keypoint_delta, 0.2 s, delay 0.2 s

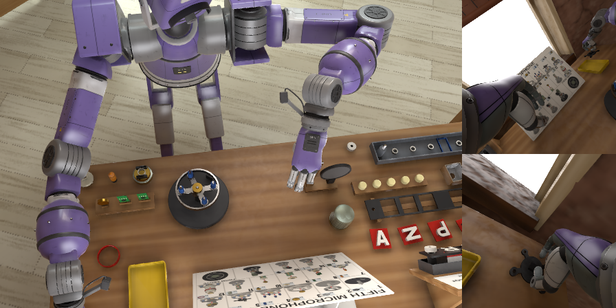R -326 1119 69, 0 100 -1, -3 -1 -100, 11, tips 17 28 106, 17 66 108, 6 43 74, -10 40 66. L 179 904 408, -4 98 -20, 19 20 96, 22, tips 15 -29 124, 24 -66 125, 6 -65 125, -10 -40 66. Base. Camera 1147, 2 89 46, 100 -3 0

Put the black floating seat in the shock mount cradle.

R500520500499500495499500504t500499500i499500500m499500500r500500499 L500500500501501504499499496t500501500i500499500m500499500r500500500 B500500500
